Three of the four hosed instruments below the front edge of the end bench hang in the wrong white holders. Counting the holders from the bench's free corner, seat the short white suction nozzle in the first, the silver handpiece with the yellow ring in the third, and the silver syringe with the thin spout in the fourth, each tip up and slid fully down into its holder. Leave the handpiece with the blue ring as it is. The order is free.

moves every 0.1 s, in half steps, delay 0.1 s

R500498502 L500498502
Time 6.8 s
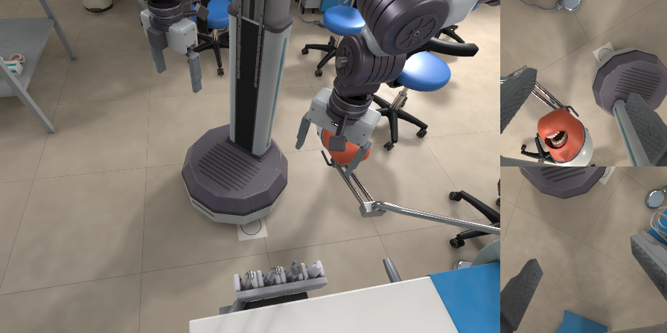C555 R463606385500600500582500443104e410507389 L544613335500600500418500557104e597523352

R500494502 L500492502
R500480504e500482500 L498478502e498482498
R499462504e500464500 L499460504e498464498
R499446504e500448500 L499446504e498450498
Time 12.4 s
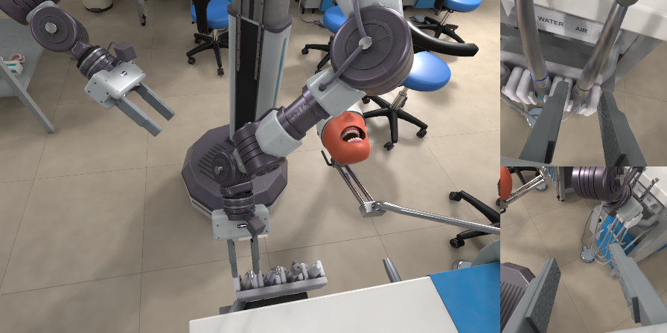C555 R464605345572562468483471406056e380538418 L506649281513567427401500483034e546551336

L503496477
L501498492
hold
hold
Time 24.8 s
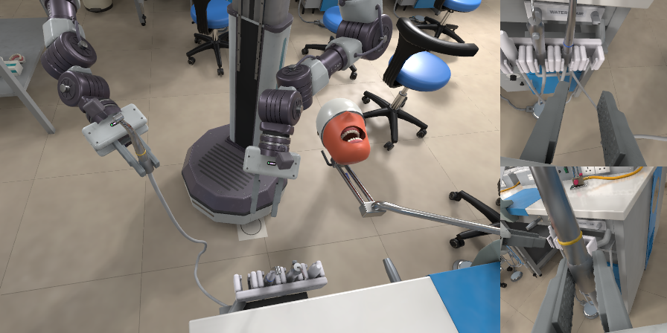C555 R460612321568526432430500429020e395565426 L516636308491567426401500512033e571583406

L600558457500466500500
L596556460500468500500
L581546458500474500500e482506470
L565534452500480500500e483504460
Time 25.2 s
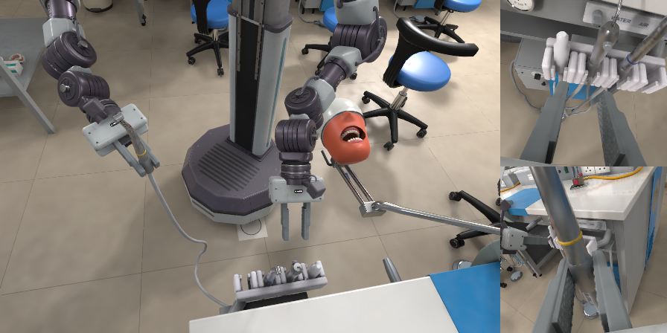C555 R460612321568526432430500429020e395565426 L535647299507567426400500490033e569585404

L541518444500488500500
L523508443
L512500448
L508498455
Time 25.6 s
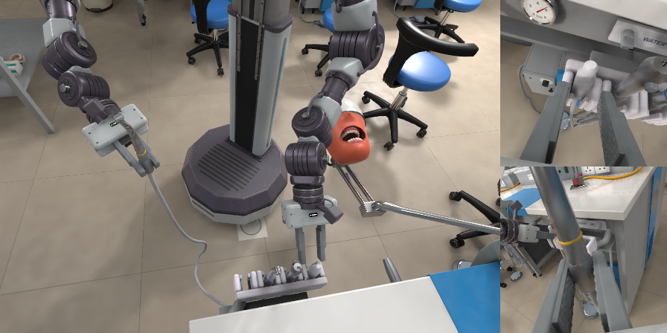C555 R460612321568526432429500429020e395565426 L543651288513567427401500483033e566585397

L504498471
hold
hold
hold
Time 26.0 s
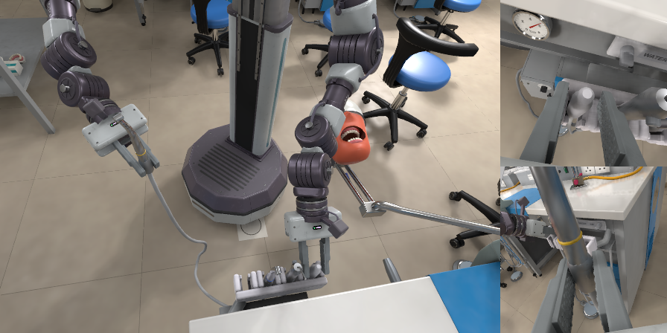C555 R460612321568526432430500429020e395565426 L544651283513567427401500483033e564585392

hold
L500498502500500500467
hold
hold
hold
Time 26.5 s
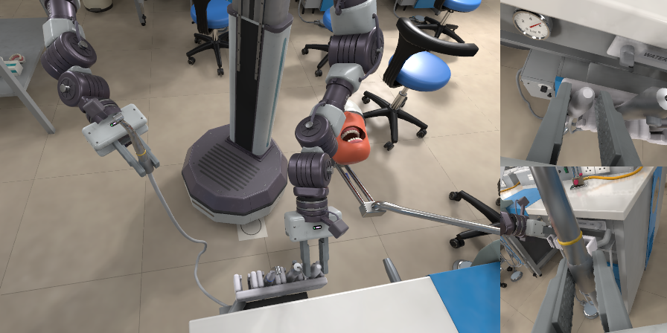C555 R460612321568526432430500429020e395565426 L544651283513567427401500483024e564585392

hold
hold
hold
hold
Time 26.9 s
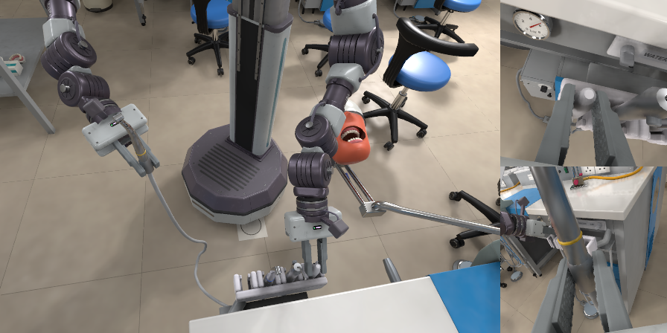C555 R460612321568526432430500429020e395565426 L544651283512567427401500483020e564585392

hold
hold
L500496502
hold
hold
L498496502
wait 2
L500482502
L500466502
L500448502
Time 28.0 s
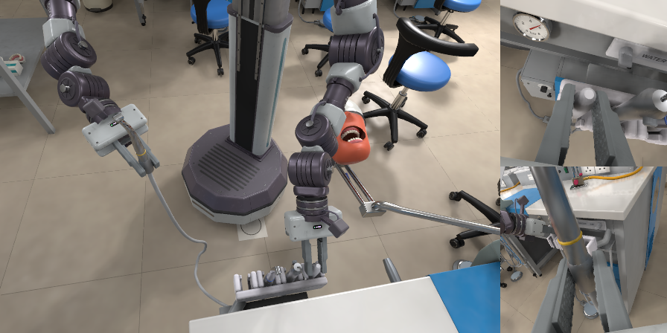C555 R460612321568526432430500429020e395565426 L544650283513567427401500483020e564585392

L500440504
L499444506
L498456514
L494474531
